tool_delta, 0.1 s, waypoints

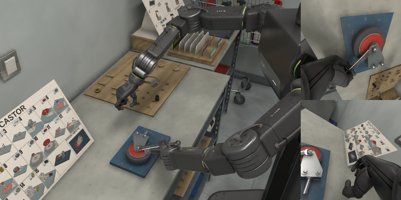R -94 797 983, 0 100 0, -88 0 -48, 15, tips 14 20 91, 14 59 91, 5 36 62, -9 34 56, -18 33 50. L 43 864 870, -12 0 99, -6 -100 -1, 0, tips 13 -46 97, 19 -45 102, 4 -38 97, -8 -33 55, -19 -34 47. Base. Camera 938, 0 61 79, 100 0 0

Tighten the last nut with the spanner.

R499500500500500501501t499500500i500500500m500500499r500500500l500500500 L501500499500501501523t500522507i501489503m502472510r499499504l500500500 B500500500
